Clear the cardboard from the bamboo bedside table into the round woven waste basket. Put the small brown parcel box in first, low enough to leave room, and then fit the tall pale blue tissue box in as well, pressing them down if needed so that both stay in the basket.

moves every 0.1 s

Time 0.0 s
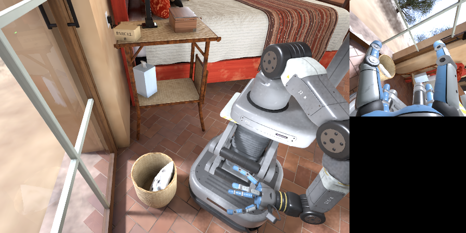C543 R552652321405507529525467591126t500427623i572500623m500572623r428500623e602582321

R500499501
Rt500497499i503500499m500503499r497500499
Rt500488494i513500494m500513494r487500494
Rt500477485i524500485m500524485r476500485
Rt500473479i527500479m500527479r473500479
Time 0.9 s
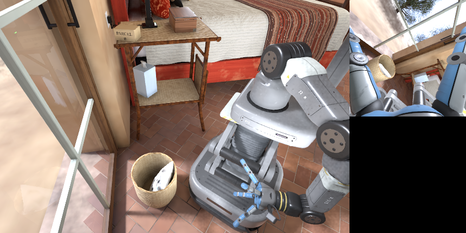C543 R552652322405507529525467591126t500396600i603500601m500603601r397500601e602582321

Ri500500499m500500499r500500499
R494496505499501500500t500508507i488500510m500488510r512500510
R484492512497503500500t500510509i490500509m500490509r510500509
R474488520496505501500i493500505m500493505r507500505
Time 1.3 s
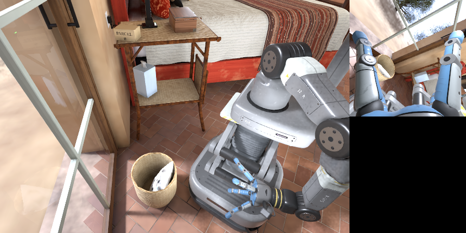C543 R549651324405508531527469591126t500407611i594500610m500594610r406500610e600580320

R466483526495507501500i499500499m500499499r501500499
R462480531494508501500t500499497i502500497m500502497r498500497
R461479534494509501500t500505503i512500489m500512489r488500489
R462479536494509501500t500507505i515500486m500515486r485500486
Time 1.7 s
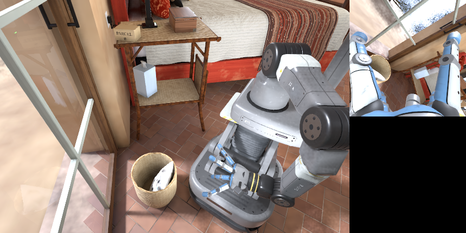C543 R530642338410510542539478589126t500410612i595500610m500595610r405500610e584570317

R462479536494508501500t500507505
R463478536494508501500i505500494m500505494r495500494
R464478536494508500500t500511506i491500509m500491509r509500509
R464478537493508500500t500504503i495500505m500495505r505500505
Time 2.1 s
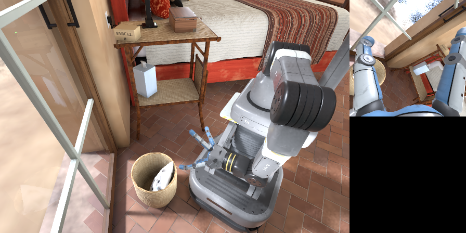C543 R514633354416514552550486585126t500419618i598500607m500598607r402500607e564559321

R464478539493507501500i492500506m500492506r508500506
R466478539493507501500t500498499i495500502m500495502r505500502
R467478539493507501500i499500500m500499500r501500500
R467478540493507501500i498500500m500498500r502500500
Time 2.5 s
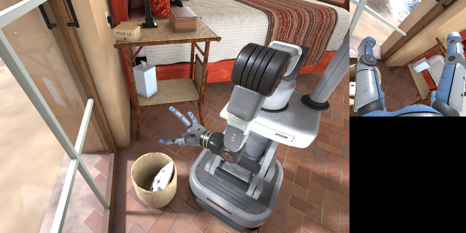C543 R499624371422520559559495580126t500418618i592500612m500592612r408500612e545546335

R468478540493507501500i492500504m500492504r508500504
R468478541493507501500i490500506m500490506r510500506
R469478541494506501500t500510505i490500506m500490506r510500506
R470478542494505502500t500525508i468500510m500468510r532500510
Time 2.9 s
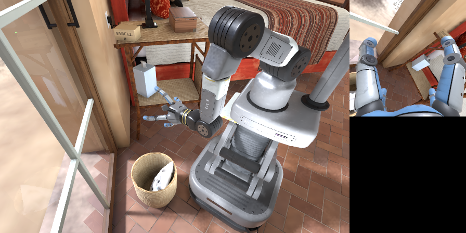C543 R484615389428525564567504574126t500423620i581500618m500581618r419500618e534535354

R471478543493505502500t500504502i492500504m500492504r508500504
R472478543493505502500t500490495i505500498m500505498r495500498
R473477544493505502500
R474478544493504502500t500491496
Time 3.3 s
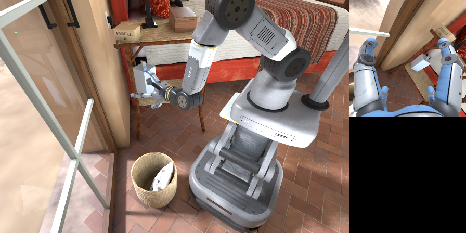C543 R473607405432530567572512568126t500421619i578500619m500578619r422500619e532525373

R475477545493504502500
R476477545493504502500
R477477546493503502500
R479477546493503503500
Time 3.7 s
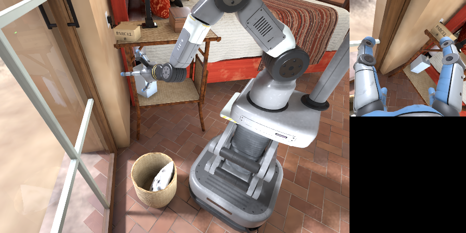C543 R461596428435535567575522562126t500418618i582500618m500582618r418500618e535520387

R479476547493502503500
R481477547493502503500
R482477547493502504500
R483477548493501504500
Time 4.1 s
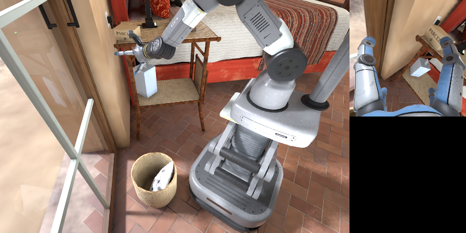C543 R452586448435539565576532557126t500418618i582500618m500582618r418500618e538518398

R485477549494501504500
R487477549494500505500
R488478549493500506500
R490478551493499506500
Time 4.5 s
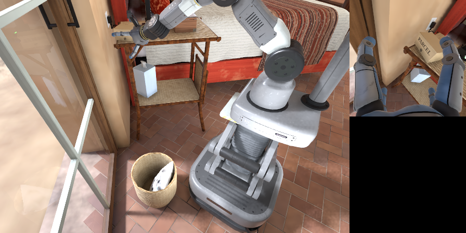C543 R447578467433541562574541553126t500418618i582500618m500582618r418500618e539521408

R491478551494499507500
R494479552495498509500
R496480553495497511500
R500482552495497511500
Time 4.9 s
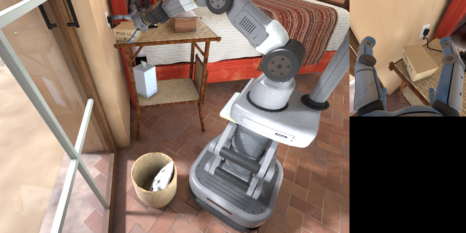C543 R444568492426537556566556551126t500418618i582500618m500582618r418500618e539529420

R502483548496497513500
R504485543497497513500
R506488534499497512500
R505492522500497508500
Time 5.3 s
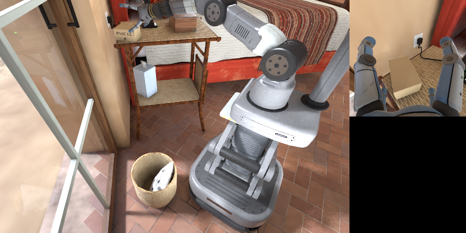C543 R445562509418526551553568551126t500418618i582500618m500582618r418500618e540541432

hold
R500499501500500501500
hold
hold
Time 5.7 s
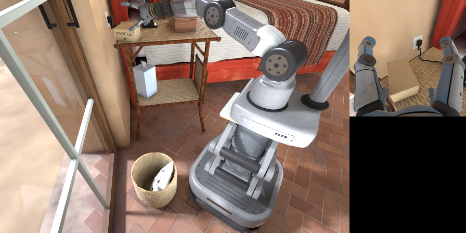C543 R445562510417525550551569551126t500418618i582500618m500582618r418500618e541544433

R498508498502498503500
R496516497503496505500
R495518499504496505500
R494516500504497505500
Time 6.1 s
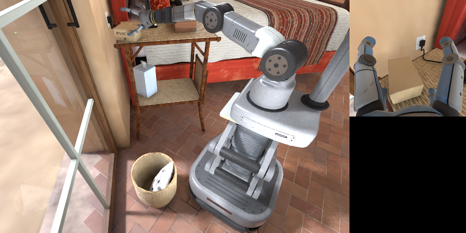C543 R443569510413517547544569557126t500418618i582500618m500582618r418500618e540548434

R494514501503498504500
R494510501502499503500
R496505500
R499501499500500501500
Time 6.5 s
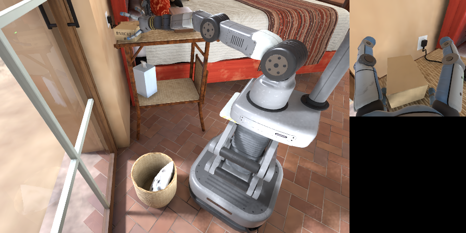C543 R441573510412513546541570559126t500418618i582500618m500582618r418500618e539557436

hold
hold
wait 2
R500497499
hold
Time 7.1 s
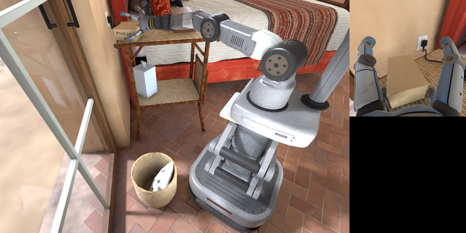C543 R441572510412513546541570558126t500418618i582500618m500582618r418500618e539557436

R501497499
hold
hold
hold
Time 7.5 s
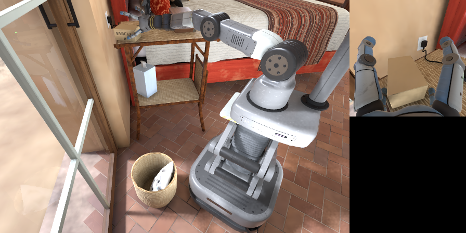C543 R441572510412513546541570558126t500418618i582500618m500582618r418500618e539556435

R499500500t500505503i496500503m500496503r504500503
R498500501t500511505i490500505m500490505r510500505
R498499501t500514505i488500505m500488505r512500505
Ri488500503m500488503r512500503
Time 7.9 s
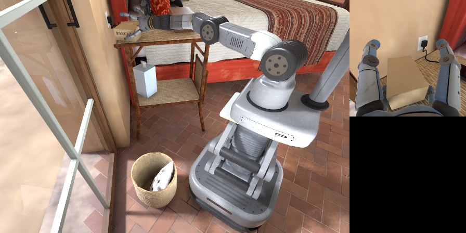C543 R440572510412513546541570558126t500428622i574500622m500574622r426500622e538560436

Ri492500502m500492502r508500502
Rt500497499i494500501m500498501r501500501
Rt500490497i498500501m500497501r504500502
Rt500495499i492500502m500490503r511500503
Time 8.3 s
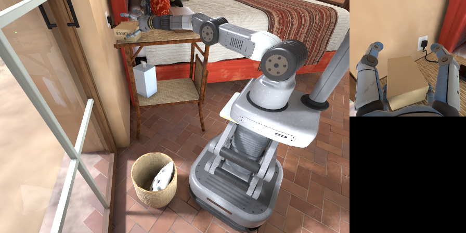C543 R440572510412513546541570558126t500428622i566500624m500569623r428500622e538560436

Rt500504502i485500503m500481504r520500504
Rt500513504i477500502m500474503r528500504
hold
Rt500507502i488500501
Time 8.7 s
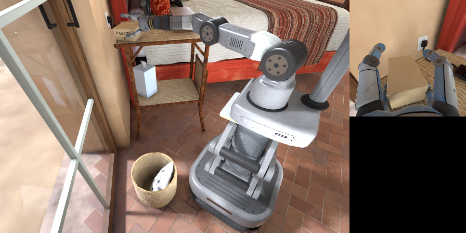C543 R440572510412513546541570558115t500434625i549500626m500562624r432500623e538560436

Ri495500500
hold
Rt500495497i520500497m500502499r506500500
Rt500499498i521500497m500503499r507500500
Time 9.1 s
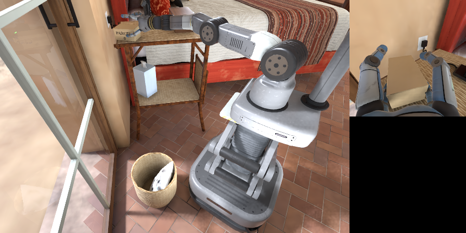C543 R440572510412513546541570558111t500438625i545500626m500562624r432500623e538560436

Rt500500498m500502499r509500500
Rr510500500
R502498499499501499500m500497501r511500501
R504498500498501497500m500495501
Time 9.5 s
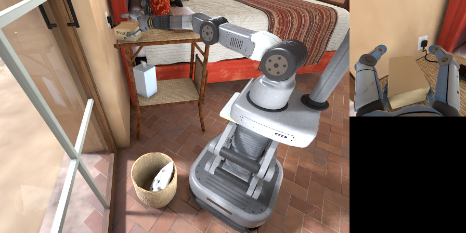C543 R440572510412514546542570558116t500438624i562500624m500567622r434500621e538559436

R506497500498501496500m500494502r511500502
R508497500497502495500m500493502
R510497500496503494500m500493502r511500502
R512497500496504493500m500492502
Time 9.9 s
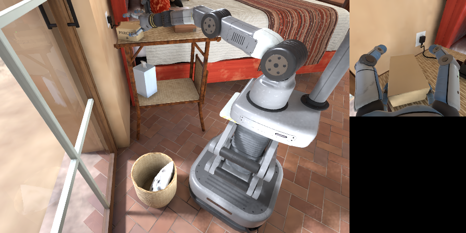C543 R443572511415522548548569554116t500438623i562500623m500567622r435500622e539552435

R515497499496504493500m500491502r511500502
R517497499496505494500m500490503
R517498499496505495500r511500503
R515499499497504495500m500489503
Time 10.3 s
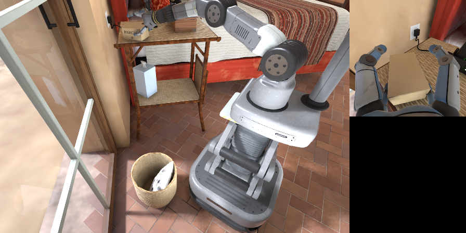C543 R450572511421532552558567546115t500438623i562500623m500566622r436500622e542542433

R512499499498503495500r512500503
R510499499498502496500m500488503
hold
Rm500487503
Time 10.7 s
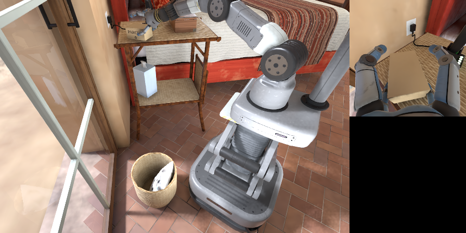C543 R454572511424538553563566542115t500438623i562500623m500566622r437500623e543538432

R501499498500501500500m500487503
Rm500486503
Rr512500502
Rm500485503
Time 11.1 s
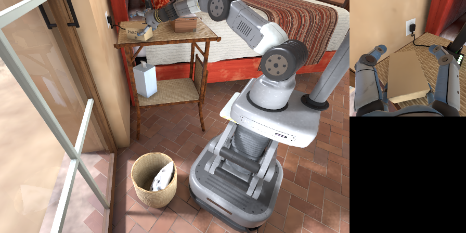C543 R454572511425538554563566542114t500438623i562500623m500565623r436500623e543538432

hold
Rr513500502
Rm500485502r513500501
hold
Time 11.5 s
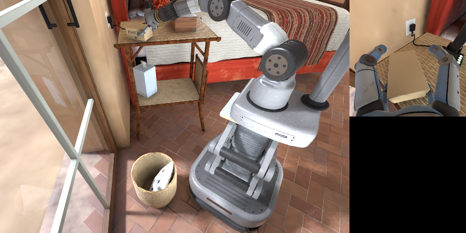C543 R454572511425538554563566542113t500438623i562500623m500564623r436500623e543537432

Rm500485503r514500501
Rm500485503
hold
R501499499t500490500i510500500m500495505r504500504
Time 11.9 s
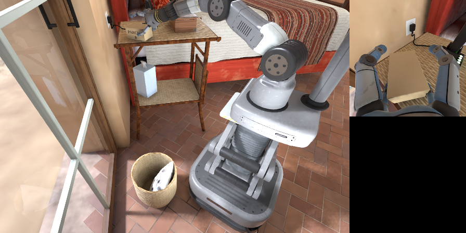C543 R454572511425538554563566542113t500438623i562500623m500564622r436500623e543537432

Rm500497505r502500504
Rm500497505r501500504
R500499499m500496503r502500502
Rm500495503r502500502
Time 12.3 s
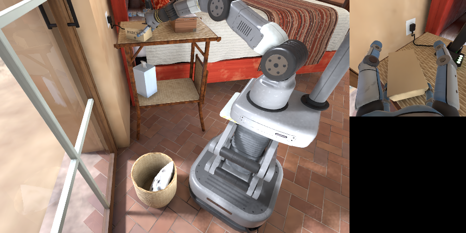C543 R454573511425538554563566542126t500428623i572500623m500569625r432500625e543537432

Rm500495502r501500501
R506497497498499499500r501500500
R515496493495498498500m500497501r501500500
R518496492492500499500t500511500i488500500m500502499r498500499
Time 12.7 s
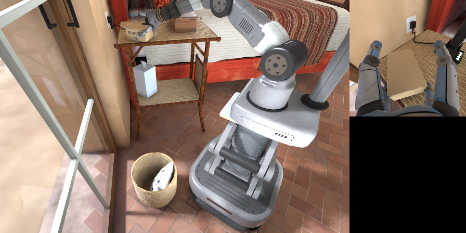C543 R457572509425542551563567539126t500428624i572500623m500568626r430500625e545534432

R513498493488503502500t500512500m500504498r497500499
R508502496485505504500t500511499i490500499m500504497
R506504497484505504500t500507499i491500499m500503498r498500499
R505503497484506504500t500506500i496500500r499500499
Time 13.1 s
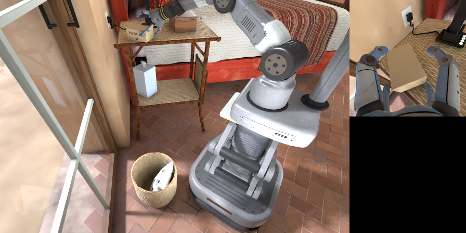C543 R461573508426548547562575522117t500441623i559500623m500571624r428500624e547531431

R504502497484506505500t500505500i495500500
R504502498484506505500t500495500i496500500m500495501r505500501
R504503498483506505500t500500501i489500500m500487503r513500503
R503503498484506505500t500498500i499500500m500491500r509500500
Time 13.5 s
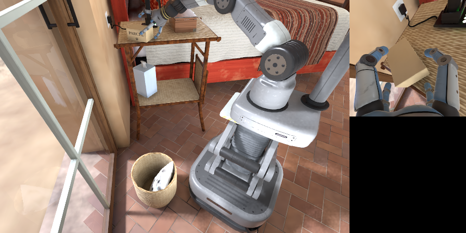C543 R462575507426554540557582494109t500442624i550500623m500565625r435500625e548532433

R502503499487505504500m500492499r508500499
R499504500490504503500m500494498r506500498
R494505502492503502500m500493499r507500499
R491505503494502501500t500502500m500497499r502500499
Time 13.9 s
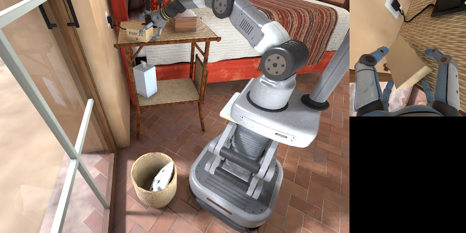C543 R462577507426557536553582479101t500442623i553500623m500557624r443500624e547536435

R491505503496501501500t500504500m500497500r503500500
R494503502498501501500t500504500i494500500m500494500r505500500
R497501501t500507500i487500499m500489500r511500500
Rt500504500i489500500m500492500r508500500
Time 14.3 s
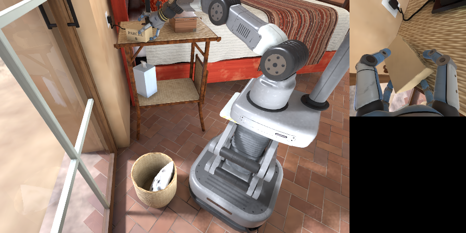C543 R459579508426558535552582475092t500447623i548500623m500552623r448500624e545542436

Rt500499500i505500500m500502500r498500500
Rr494500500
Ri510500500m500506500
Ri504500500m500503500r498500500
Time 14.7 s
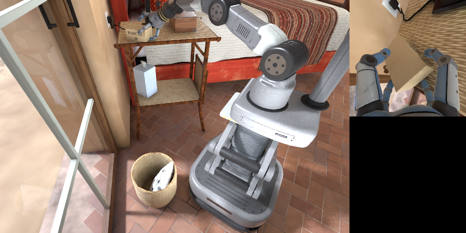C543 R459579508426558535552582475095t500446623i553500623m500554623r446500624e545542436

Ri502500500m500501500
R500498500
hold
hold
hold
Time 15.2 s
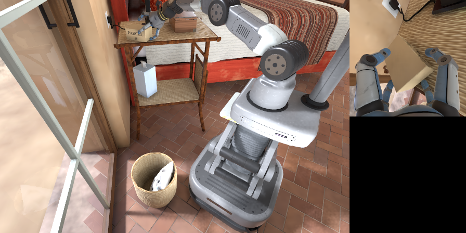C543 R459579508426558535552582475095t500446623i554500623m500554623r446500624e545543436

R502501497500496500500t500503500i496500500m500496500r503500500
R503502495500493500500t500510500i487500500m500487500r512500500
R503501496t500511500i490500500m500491500r509500500
Rt500501500i497500500m500497500r503500500
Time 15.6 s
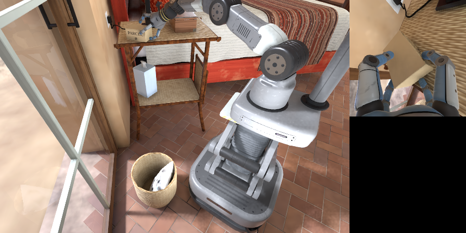C543 R459580507424558531554582479076t500455623i546500623m500545623r454500624e546542437

Rt500507499i487500498m500487498r512500498
Rt500514497i475500495m500476495r524500495
Rt500519496i470500492m500472493r529500493
R501496499t500512497i473500493m500478494r526500494
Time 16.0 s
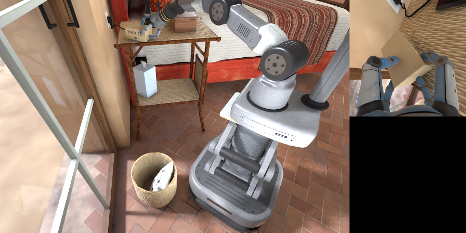C543 R460580507424558531554582479051t500470620i543500623m500534621r456500623e546542437

R504488497t500491502i498500500m500506501r503500500
R508479493499500502500m500512503
R511476482494500504500m500514503r504500500
R511480470489501506500i496500500m500510502
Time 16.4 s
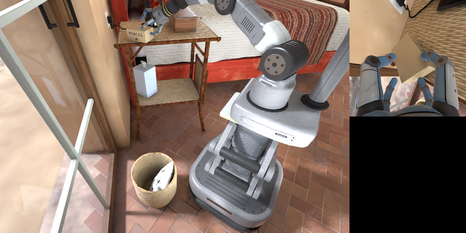C543 R463572501422557527551582473071t500459623i543500623m500543624r458500623e549533434

R509487462486502508500m500502500
R508494458485503509500i499500500m500498499r501500500
R508500458484504508500m500496499r499500500
R509505458483504508500
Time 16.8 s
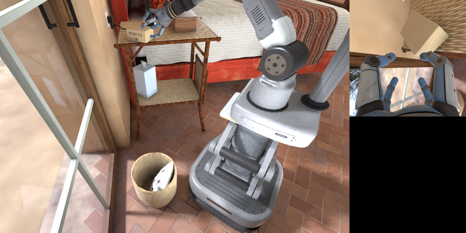C543 R467570484417552519538579452071t500458623i541500623m500543623r459500623e555518425

R509512462483505508500
R509519466484506507500
R508526472484507506500
R508532477484508506500
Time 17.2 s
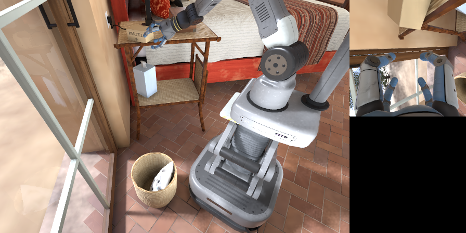C543 R470578471413548516526570433071t500458623i541500623m500542623r458500623e557513420

R508536484485509505500
R508538491486510505500
R507539498486511505500
R506538505487512505500
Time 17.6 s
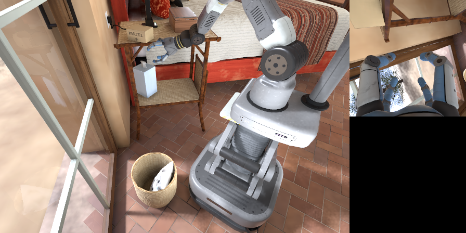C543 R473595467412545518510554417071t500458623i541500623m500542623r458500623e553518424

R505537511488513505500
R504535515489514506500
R503532519490515506500
R502530522491515506500
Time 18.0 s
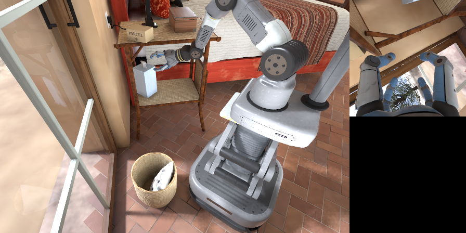C543 R475612475414541530485537408071t500458623i541500623m500542623r458500623e548529431

R501527525492515507500
R499523527492515507500
R497520529493516507500
R495517531493516508500
